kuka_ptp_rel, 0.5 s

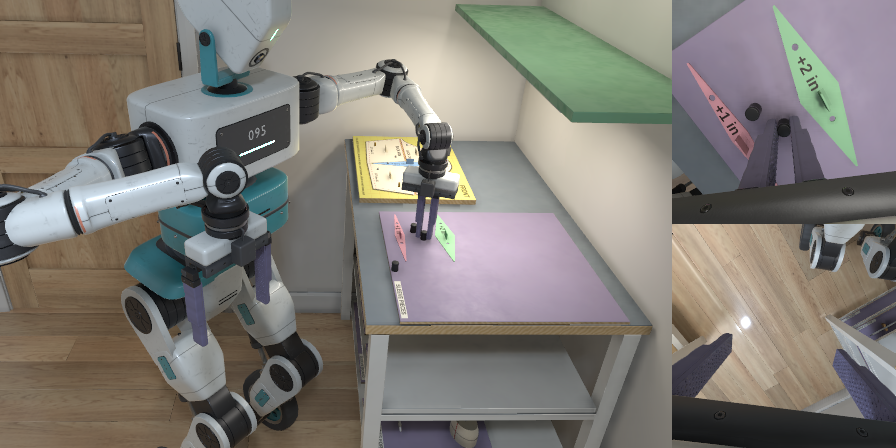R joints 108 66 -92 126 -75 98 -120, 349 -269 167, 0 0 -100, 0 100 0, 128. L joints 88 84 -98 122 -96 81 147, 344 379 27, 0 0 -100, 95 31 0, 16. Torso joints 293. Base. Camera 941 -781 795, -52 69 -51, 79 62 3

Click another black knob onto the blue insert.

L: PTP_REL {A1 2.23, A2 0.64, A3 2.85, A4 0.72, A5 2.88, A6 4.18, A7 -0.26}
L: GRIP(0.4)
